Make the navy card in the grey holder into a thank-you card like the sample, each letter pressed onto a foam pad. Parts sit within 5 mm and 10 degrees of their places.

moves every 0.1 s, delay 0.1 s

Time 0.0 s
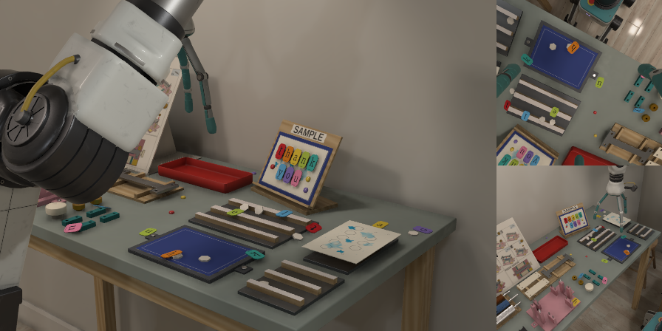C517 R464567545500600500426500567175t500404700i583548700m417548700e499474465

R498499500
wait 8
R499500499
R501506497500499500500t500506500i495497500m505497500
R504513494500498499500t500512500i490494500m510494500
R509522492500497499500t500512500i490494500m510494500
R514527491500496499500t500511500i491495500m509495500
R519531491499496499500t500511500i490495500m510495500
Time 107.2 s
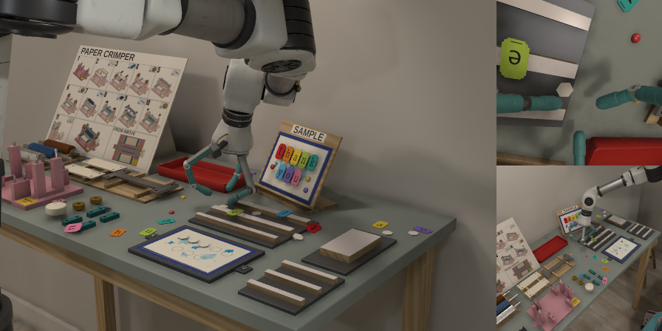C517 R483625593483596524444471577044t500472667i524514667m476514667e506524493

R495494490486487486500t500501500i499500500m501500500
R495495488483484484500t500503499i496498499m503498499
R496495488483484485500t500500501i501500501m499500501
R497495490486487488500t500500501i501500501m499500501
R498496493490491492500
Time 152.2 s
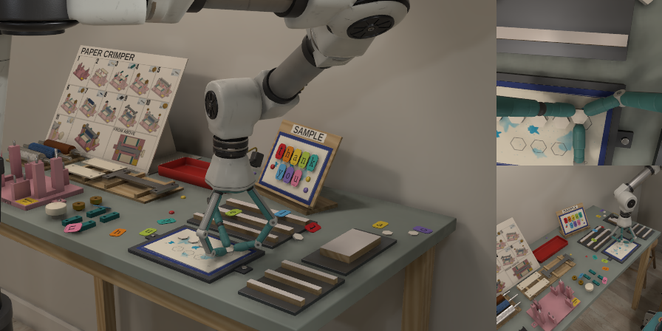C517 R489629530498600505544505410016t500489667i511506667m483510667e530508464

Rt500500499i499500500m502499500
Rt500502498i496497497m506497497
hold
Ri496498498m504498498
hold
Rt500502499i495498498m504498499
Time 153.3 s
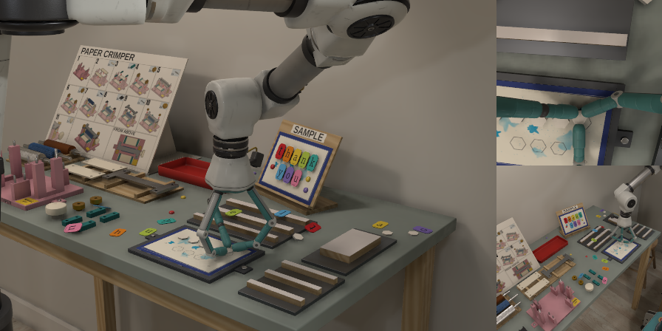C517 R489629530498600505544505410011t500492666i509505667m484509666e530508464

R498494500t500506497i492495495m508496496
R497491496500503500500
R496488490500508500500e503490494
R495490487500509500500
R496493490500507500500
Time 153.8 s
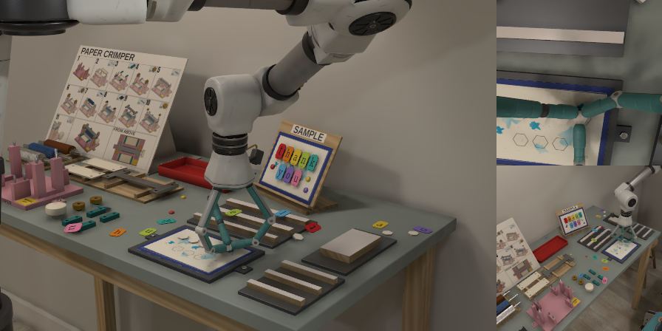C517 R488627529498600505541505409011t500492666i508505667m485509666e531506463

hold
hold
hold
hold
R499503500
R499506500
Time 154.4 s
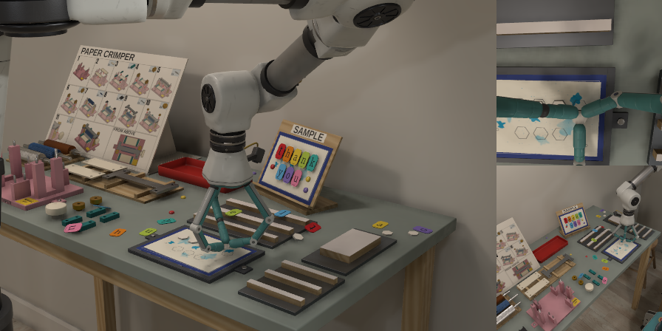C517 R488625526498600505535505407011t500492666i508505667m485509666e531504462

R499508500
R499507500
R498505500
R498504500
Ri493494495m507494496
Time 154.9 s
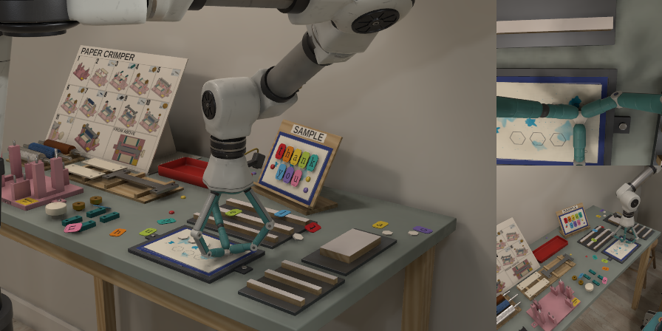C517 R488628526498600505535505407011t500492666i508505667m485509666e531506462

Rt500504497i495496496m505496497
R499499500t500501499i498498499m502499499
R499498500t500499500i500501500m500501500
Rt500499500i501501500m499501500
Rt500498500i502502500m498502500
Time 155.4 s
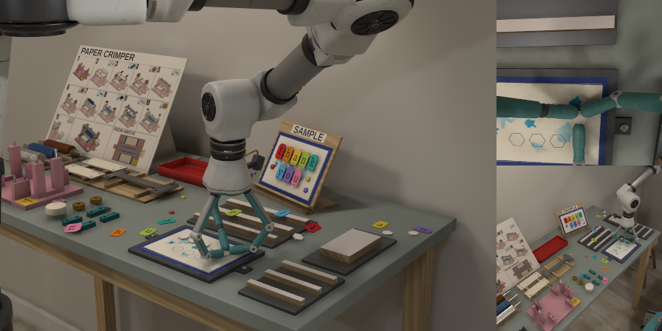C517 R488628527498600505535505407011t500492666i508504666m485509666e531506462

Rt500494501i505503501
Rm499500501
Rt500496501m501499501
Rt500498501m502498501
Rm503498500
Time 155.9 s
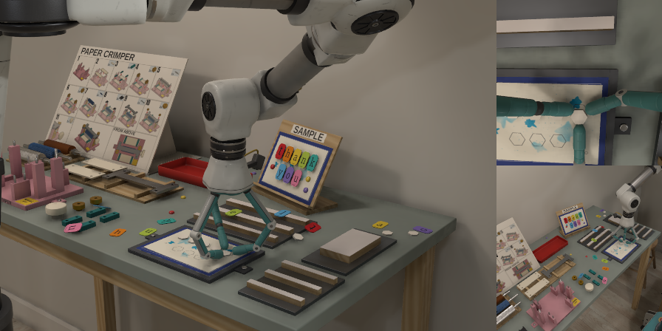C517 R488628527498600505535505407020t500485667i513508667m483510667e531506462

R499499501
R500499502
R500499503
R500499503
hold
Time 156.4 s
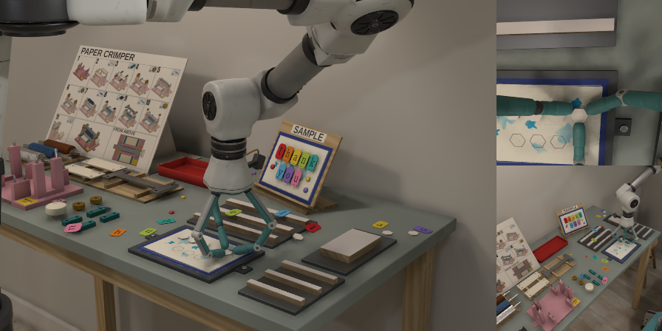C517 R488628527498600505535505407019t500484667i513508667m486508667e531506462

hold
hold
R498497499
R498495499
R498491499
R498488499
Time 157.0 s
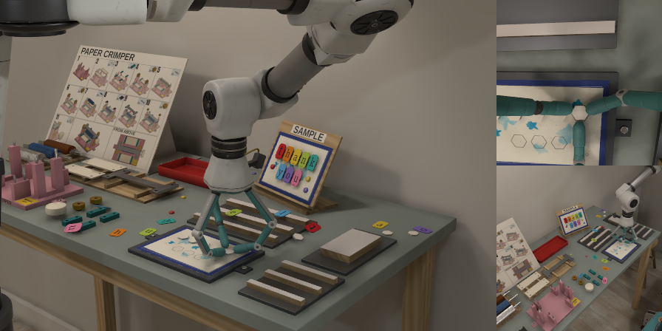C517 R488628527498600505535505407019t500484667i513508667m486508667e531506462

R498488499
hold
R499495500
hold
hold
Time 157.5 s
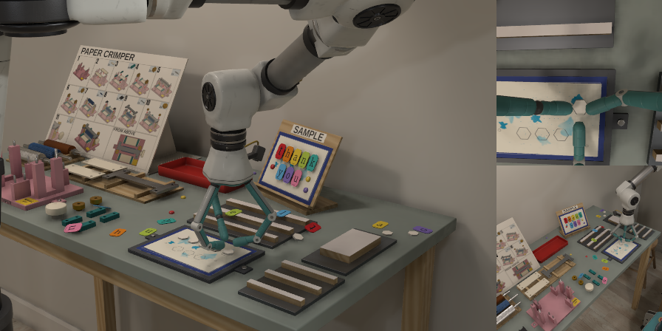C517 R488624527498600505535505407019t500484667i513508667m486508667e531504462

hold
R499495500
R499492500499502500500t500497500i503502500m498501500
R498492499498511502500t500491500i508505500m493504500
R497495498495523504500t500487500i512507500m489506500
R497498498492537507500i509505500m491505500
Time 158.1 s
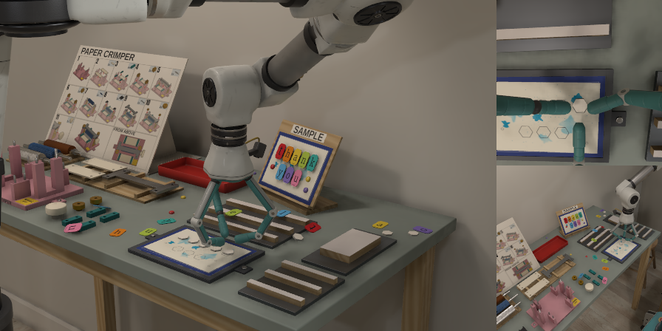C517 R488623527498600504532504405026t500480667i517510667m483509667e531503461

R497499497490547508500e500509499
R497500497487553507500
R497500496485555506500
R497501496483554505500
R497501497483551504500
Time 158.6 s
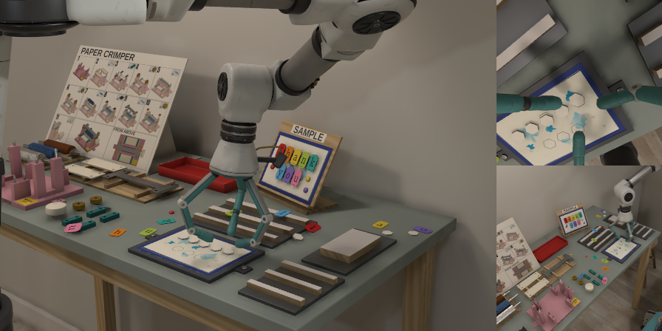C517 R487622525488599494471490405046t500471667i525515667m474514667e531506461

R497500497484544503500
R497500498486535502500
R498499498490522501500
R498499499495511500500
hold
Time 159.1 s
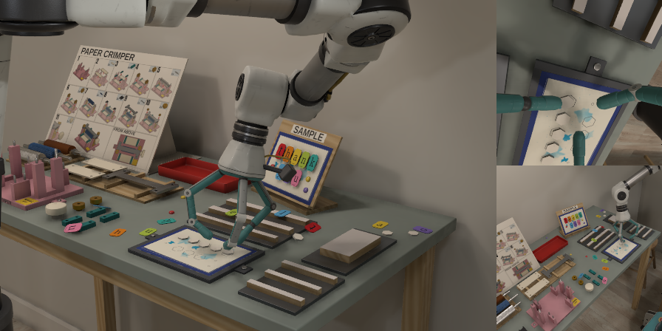C517 R485623523476596483424471441046t500471667i526515667m474514667e530510463

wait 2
R499499500
R499500500
R499503500
R499506500
R499507500
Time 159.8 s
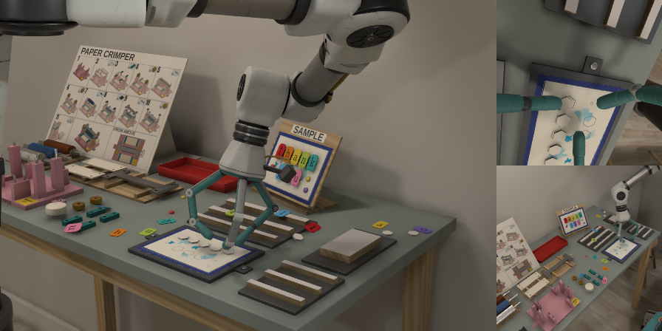C517 R485623523476596483422470444046t500471667i526515667m474514667e530510463

R499506500
R499505500
R498503499
R496501498
R495500498e500497501
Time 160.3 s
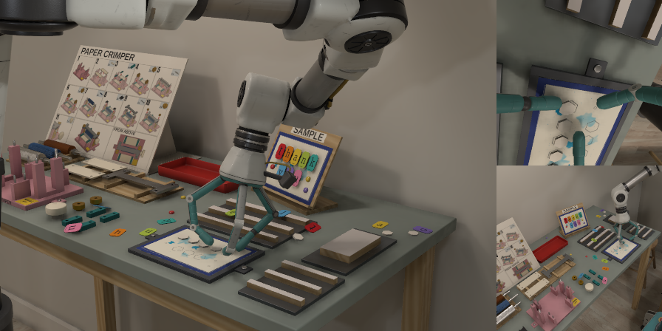C517 R486626523476596483423470444046t500471667i526515667m474514667e530512463

R495499497e500497501
hold
hold
hold
R499498500
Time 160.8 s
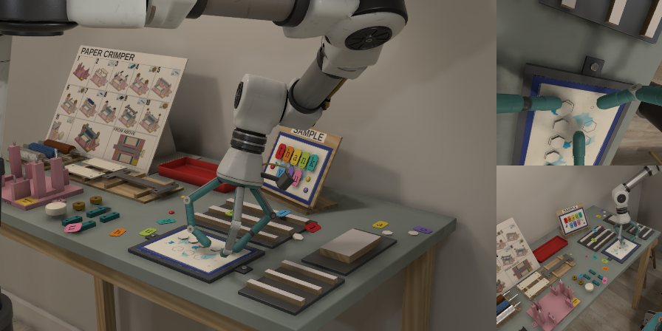C517 R484626523476596483422470444046t500471667i526515667m474514667e530511464

R499496501
R500494501
R500490501
R500487501
R499486500
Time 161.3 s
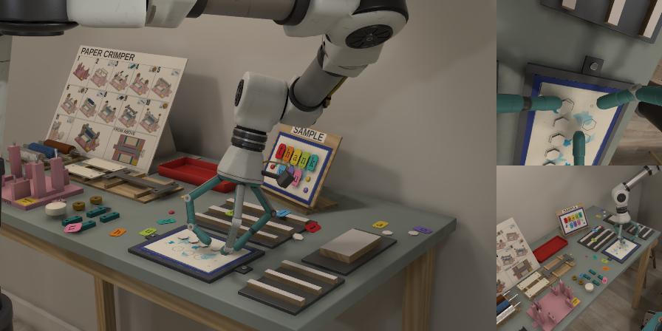C517 R485625523476596483422470444046t500471667i526515667m474514667e530510464

hold
hold
R499498500
hold
hold
R497505504
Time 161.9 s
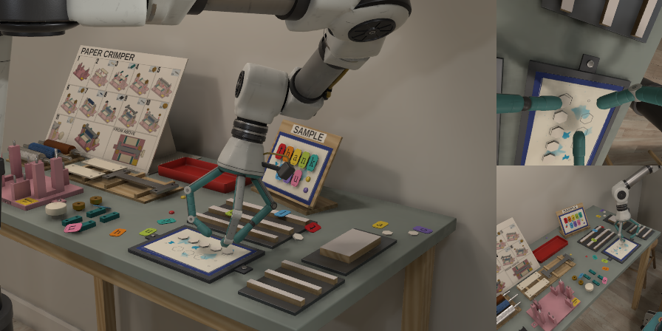C517 R485621523476596483422470444046t500471667i526515667m474514667e530509463

R495510507
R495512507
R496509505
R498506502
hold
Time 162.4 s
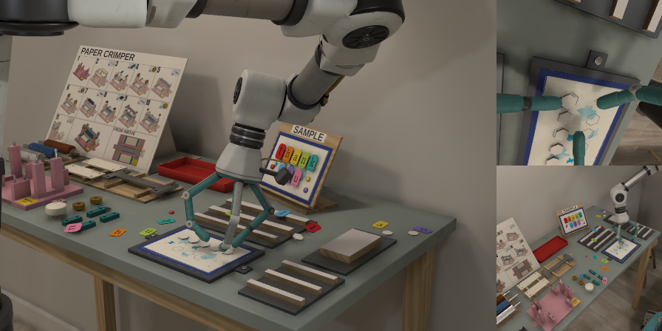C517 R484625525476595482423470444046t500471667i526515667m474514667e529511465

R497502498
R496500497
R495500496
R496499496
hold
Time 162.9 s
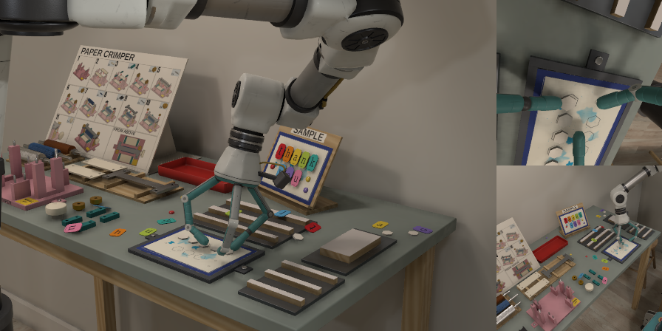C517 R483626524476596483423470444046t500471667i526515667m474514667e529512465

hold
hold
hold
R499497500
R498496500
R496494498
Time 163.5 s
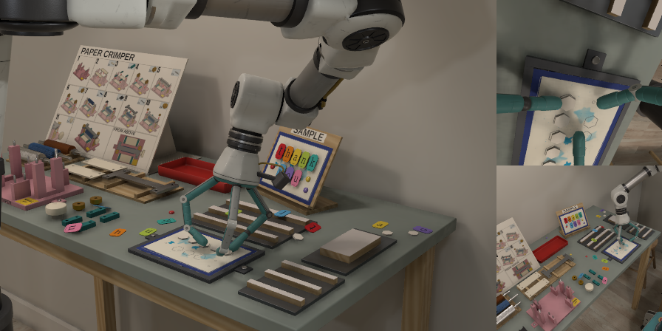C517 R483626524476596483422470444046t500471667i526515667m474514667e529511465

R493494494
R492495492
R493498492
R495500495
R497502497
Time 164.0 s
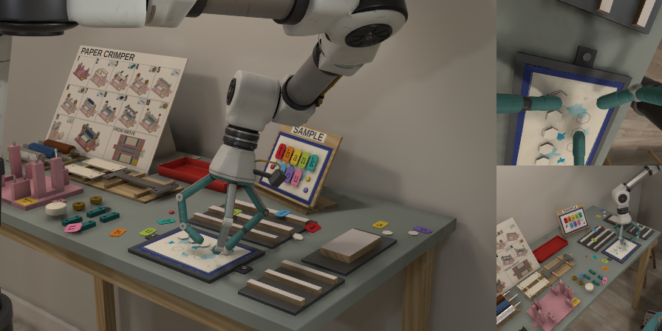C517 R481624522476596483422471444046t500471667i526515667m474514667e530510464

R498503499
R498503499
hold
hold
hold
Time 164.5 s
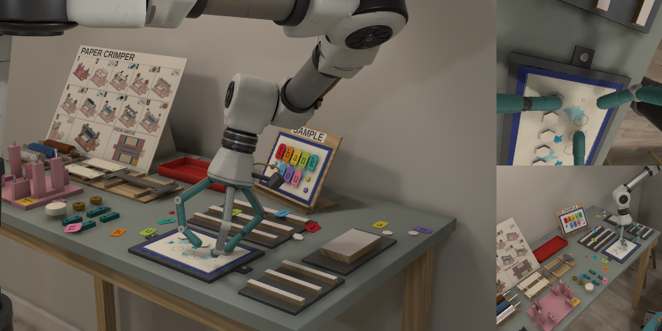C517 R481625521476596483422471444046t500471667i526515667m474514667e530511464

R499498500t500499501
R499495500
R499489500
R498484500
R498486500
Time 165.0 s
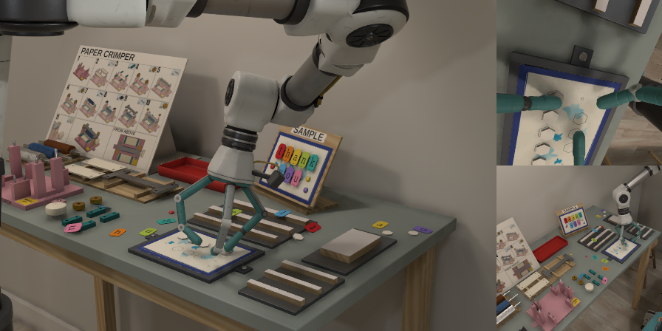C517 R481624521476596483422471444046t500470668i526515667m474514667e530510464

R498491500
hold
hold
hold
R511497510500505501500
R525495521500510502500
